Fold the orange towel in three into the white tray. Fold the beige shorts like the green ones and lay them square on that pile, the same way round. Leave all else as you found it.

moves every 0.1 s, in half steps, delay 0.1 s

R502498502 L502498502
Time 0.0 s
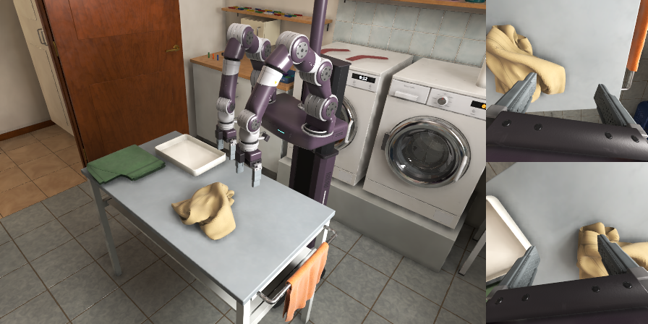C533 R486693564500600500555500417094e500571586 L508678495500600500555500417094e543565522

L523502498500502502500
L557510490499508504500
L580516483497510506500
L588518483497510506500
L588518485497512504500
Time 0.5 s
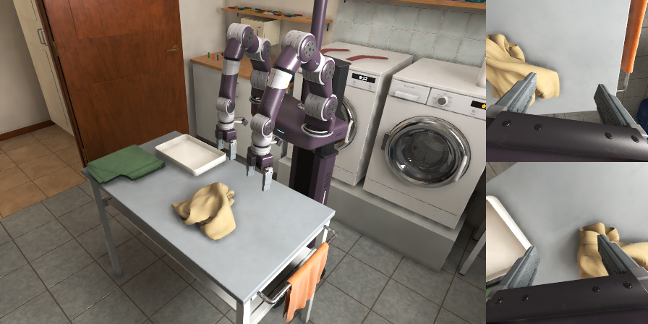C533 R486692564500600500555500417094e500571586 L520680492496600499551501414094e548564520

L586518484497512504500
L586518483497512504500
L588518483497510504500
L588518483497510504500
L588518485497512504500
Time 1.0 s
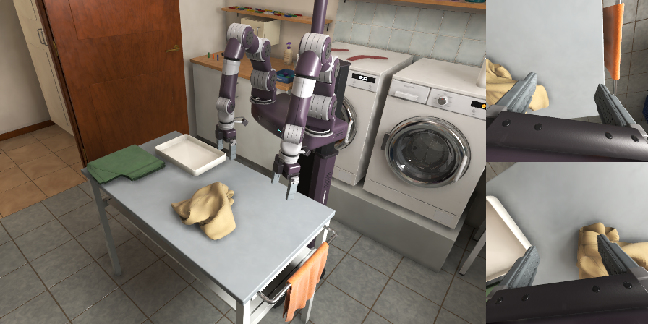C533 R486692564500600500555500417094e500571586 L544686486491600498541502409094e562565513

L588518485497512504500
L588518483497510504500
L588518483497510504500
L588518485497512504500
L588518485497512504500
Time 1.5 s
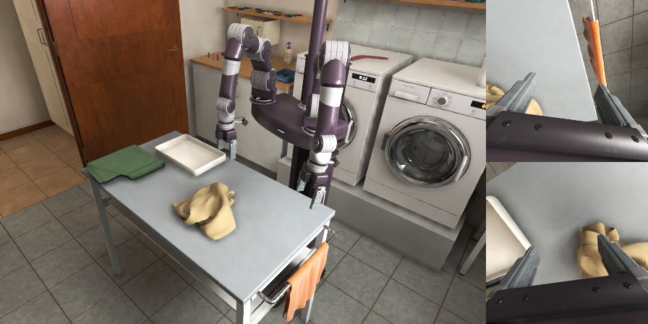C533 R486692564500600500555500417094e500571586 L565690481486599498532502405094e574569510

L588520485497510504500
L588520483497510504500
L586518483497510504500
L586518483497512504500
L586518484498512502500
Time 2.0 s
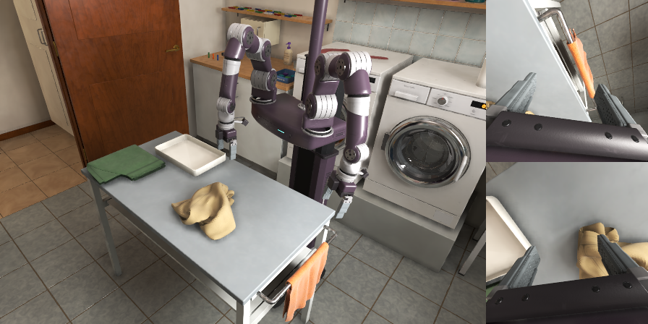C533 R486692564500600500555500417094e500571586 L587696476481598498522502403094e590576507

L586518484498510502500
L586518483497510504500
L588518483497512504500
L588518483497512504500
L586518483497510504500
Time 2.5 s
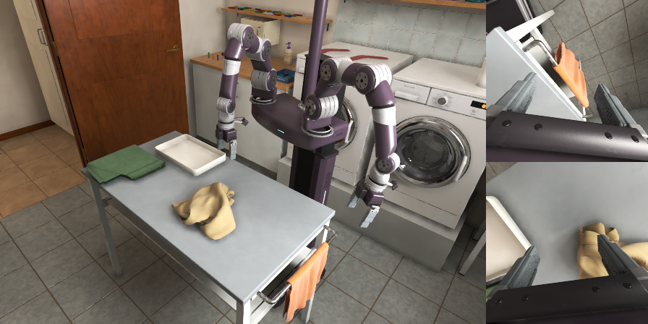C533 R486692564500600500555500417094e500571586 L610701470476597498512501401094e605584503

L586518483497510504500
L565514487498508502500
L531506495
hold
hold
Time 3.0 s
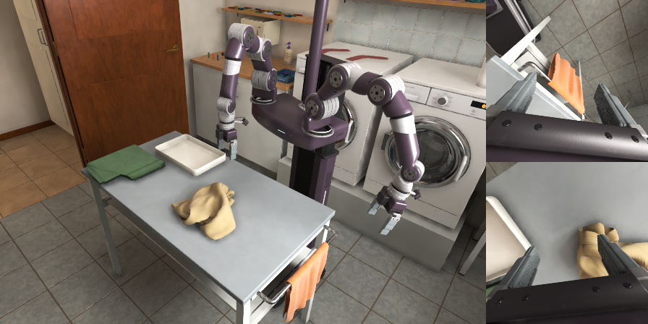C533 R486692564500600500555500417094e500571586 L625704467474596499505500400094e617592501

hold
hold
L464498508500492498500
L426496516503484496500
L409494521503480496500
